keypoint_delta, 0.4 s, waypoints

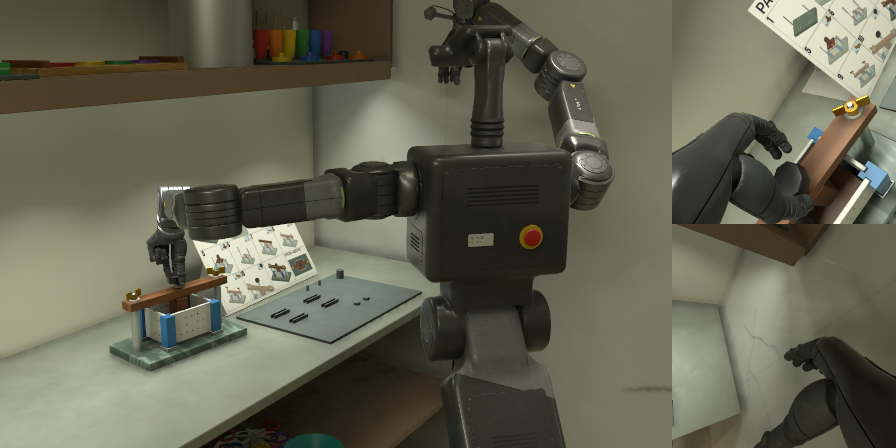R 304 107 2053, 0 100 0, -18 0 98, 96, tips 15 -12 123, 21 106 124, 4 106 125, -13 107 122, -28 104 102. L -377 528 1668, 0 100 0, 44 0 -90, 52, tips 21 -9 125, 23 -76 125, 6 -76 125, -10 -42 57, -22 -41 52. Base. Camera 1515, 0 24 97, 100 1 0

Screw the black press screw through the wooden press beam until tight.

R500500500 L500500500492499514506499486t489491499i500499500m500500500r500500500l501501500 B500500500
